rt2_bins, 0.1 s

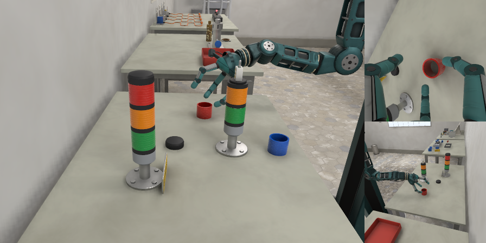R 511 135 77, 56 32 -77, -67 -38 -64, 88, tips 0 -60 153, 42 24 152, -42 24 152. Base. Camera 419 1092 424, 16 -89 -42, -98 -19 2

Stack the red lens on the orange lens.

0 130 129 124 128 128 128 103 128 128 128 128 128 128 128 128 128 128 128 128
